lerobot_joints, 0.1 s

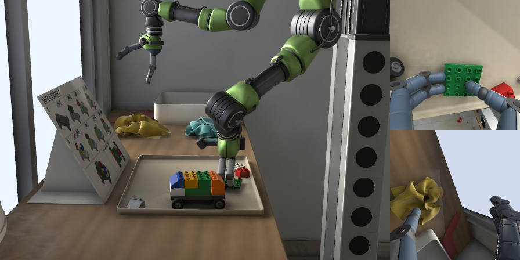R joints 18 17 83 6 -106 -4, 624 -369 253, 58 -5 -81, 78 -25 57, 126, tips 0 -75 146, 12 74 147, -12 74 147. L joints 33 -8 70 32 -96 40, 290 274 12, -2 -10 -99, -18 -98 10, 32, tips 0 26 129, 12 -24 131, -12 -24 131. Torso joints 815. Base. Camera 360 1599 453, 2 -98 -22, -100 -2 1
{"right_j1.pos": 18.4, "right_j2.pos": 17.4, "right_j3.pos": 83.2, "right_j4.pos": 6.2, "right_j5.pos": -105.6, "right_j6.pos": -3.9, "right_grip.pos": 100, "right_thumb_x.pos": 0.0, "right_thumb_y.pos": -74.9, "right_thumb_z.pos": 145.6, "right_index_x.pos": 11.5, "right_index_y.pos": 73.7, "right_index_z.pos": 146.7, "right_middle_x.pos": -11.5, "right_middle_y.pos": 73.7, "right_middle_z.pos": 146.7, "left_j1.pos": 32.7, "left_j2.pos": -8.4, "left_j3.pos": 70.5, "left_j4.pos": 31.7, "left_j5.pos": -96.2, "left_j6.pos": 40.3, "left_grip.pos": 26, "left_thumb_x.pos": 0.0, "left_thumb_y.pos": 25.7, "left_thumb_z.pos": 128.8, "left_index_x.pos": 11.5, "left_index_y.pos": -23.9, "left_index_z.pos": 130.5, "left_middle_x.pos": -11.5, "left_middle_y.pos": -23.7, "left_middle_z.pos": 130.6, "t1.pos": 815.1, "forward.pos": 0.0, "left.pos": 0.0, "turn_left.pos": 0.0}

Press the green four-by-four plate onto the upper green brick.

{"right_j1.pos": 18.4, "right_j2.pos": 17.3, "right_j3.pos": 83.2, "right_j4.pos": 6.2, "right_j5.pos": -105.7, "right_j6.pos": -3.9, "right_grip.pos": 100, "right_thumb_x.pos": 0.0, "right_thumb_y.pos": -74.8, "right_thumb_z.pos": 145.6, "right_index_x.pos": 11.5, "right_index_y.pos": 73.6, "right_index_z.pos": 146.8, "right_middle_x.pos": -11.5, "right_middle_y.pos": 73.6, "right_middle_z.pos": 146.8, "left_j1.pos": 32.7, "left_j2.pos": -10.6, "left_j3.pos": 77.3, "left_j4.pos": 32.1, "left_j5.pos": -100.1, "left_j6.pos": 42.7, "left_grip.pos": 14, "left_thumb_x.pos": 0.0, "left_thumb_y.pos": 21.7, "left_thumb_z.pos": 127.8, "left_index_x.pos": 11.5, "left_index_y.pos": -21.5, "left_index_z.pos": 129.9, "left_middle_x.pos": -11.5, "left_middle_y.pos": -21.5, "left_middle_z.pos": 129.9, "t1.pos": 815.2, "forward.pos": 0.0, "left.pos": 0.0, "turn_left.pos": 0.0}
